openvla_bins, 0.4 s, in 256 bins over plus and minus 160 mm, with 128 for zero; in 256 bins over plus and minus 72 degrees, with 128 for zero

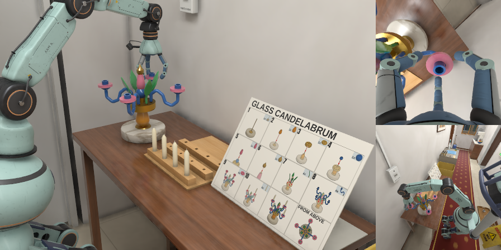R -151 -207 1727, -1 94 35, 66 -26 71, 72, tips 0 -44 147, 38 22 146, -38 22 147. Base. Camera 669, -1 -93 -38

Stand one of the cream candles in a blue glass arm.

128 104 115 128 128 128 129 128 128 128 128 128 128 128 128 128 128 128 128
